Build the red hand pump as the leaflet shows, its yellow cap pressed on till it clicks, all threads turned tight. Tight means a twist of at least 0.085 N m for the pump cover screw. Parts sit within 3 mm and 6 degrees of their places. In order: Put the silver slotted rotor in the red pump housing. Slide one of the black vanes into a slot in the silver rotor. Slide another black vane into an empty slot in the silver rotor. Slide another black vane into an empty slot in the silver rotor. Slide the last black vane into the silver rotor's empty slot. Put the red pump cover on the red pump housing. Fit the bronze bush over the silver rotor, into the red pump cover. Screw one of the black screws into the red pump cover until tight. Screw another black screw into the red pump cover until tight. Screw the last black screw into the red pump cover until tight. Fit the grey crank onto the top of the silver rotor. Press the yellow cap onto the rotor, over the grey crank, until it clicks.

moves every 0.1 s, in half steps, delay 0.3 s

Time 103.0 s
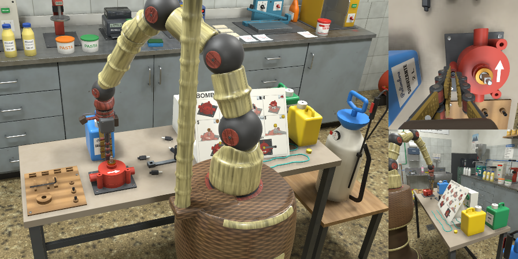C530 R429733598500600500536500407008e483581562

hold
hold
hold
hold
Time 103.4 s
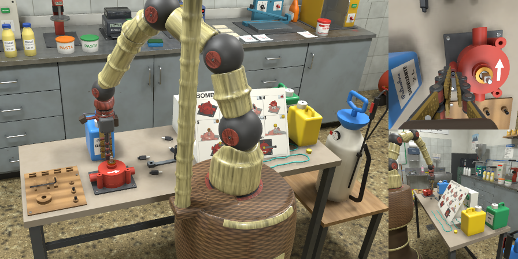C530 R429733598501600500535500406009e483581562

hold
R502480498
R503466496502498500500
R498456491502488502500
R492464480500472500500
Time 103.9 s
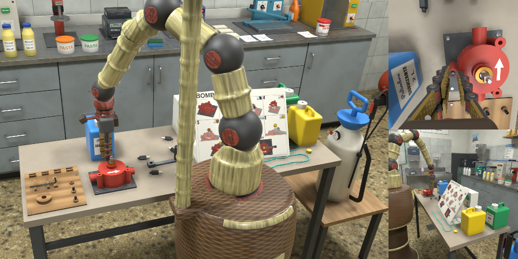C530 R429733598501600500534500406015e483581562

R478478467498448500500
R468494457500426500500
R463506450500414500500
R464512446500412500500
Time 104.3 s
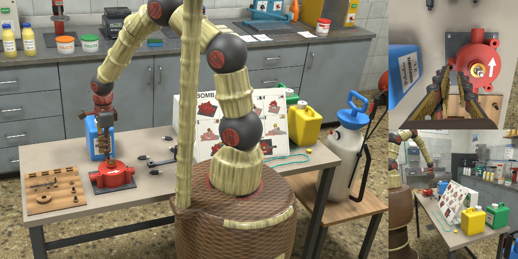C530 R428726596500600500546500411015e486577559

R464516446500412500500
R466518446500410500500
R466518448500410500500
R466520448498412500500
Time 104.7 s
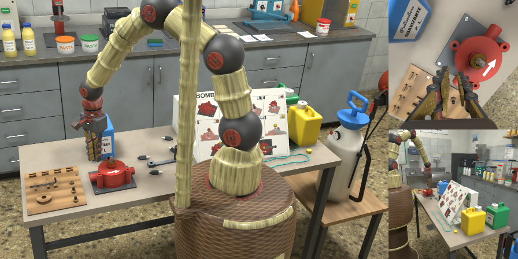C530 R420728586500600500587500451015e482578555

R468524446498412500500
R470526447498412502500
R472530449500410502500
R475530452500414502500
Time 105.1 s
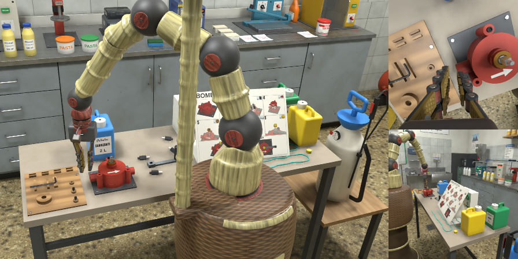C530 R412733575501600500599499511015e476582550

R480526459500428500500
R484518470500448502500
R493508484500472502500
hold
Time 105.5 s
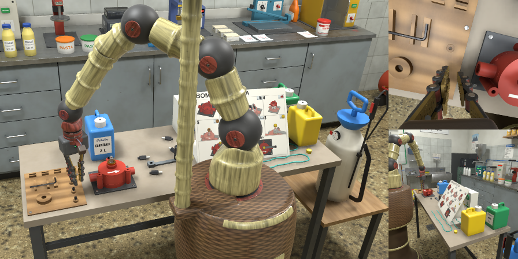C530 R407739566501600500576499565015e470587546

R502496498500498500500
hold
hold
R502504498
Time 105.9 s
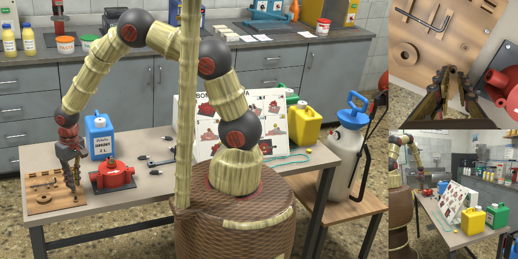C530 R405741563500600500563500578015e467589544

R502510500500498500500
R502516500
R502512500500498502485
R502508498
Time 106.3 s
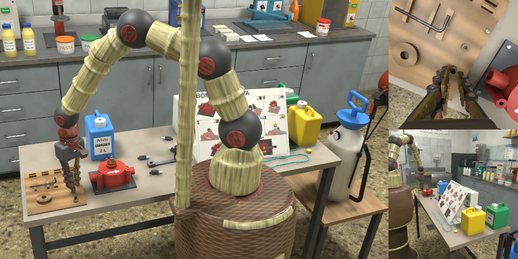C530 R405742563500600500563499578015e467589544

hold
R502498498500500500500
hold
hold
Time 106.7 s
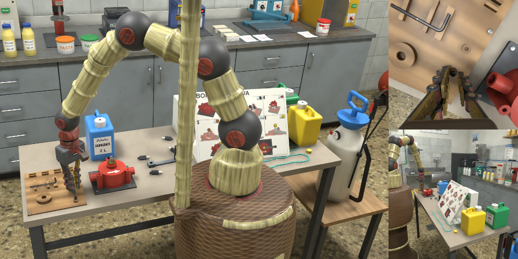C530 R404745563500600500562500579015e466591545

hold
hold
hold
hold
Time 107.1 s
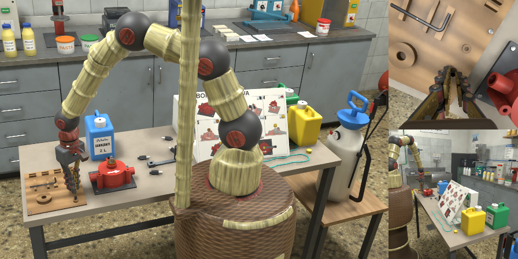C530 R405745563500600500562500579009e465592545

R502480498
R504464499500498500500
R508448502500480500500
R515448505500458500500
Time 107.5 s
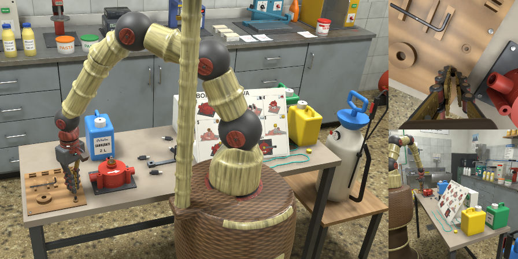C530 R405745563500600500562500579008e465592545

R519454508500436500500
R520464510500424500500
R522474511500416498500
R522478513500414498500
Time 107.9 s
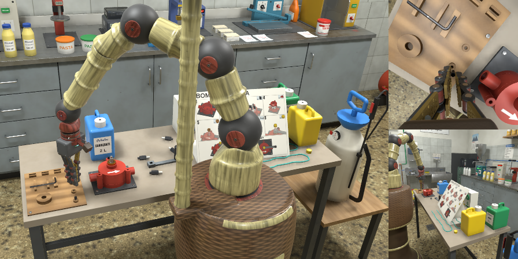C530 R406737563500600500550500586008e470586544

R524482511500414498500
R524482511500414500500
R524482511500412500500
R524482511500412500500
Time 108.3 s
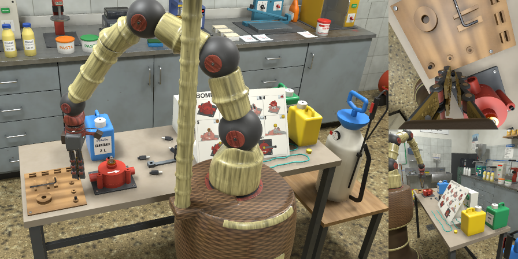C530 R410732566500600500490500599008e474582545

R524484511500414500500
R522484511500414500500
R522486511500414500500
R522486511502414500500
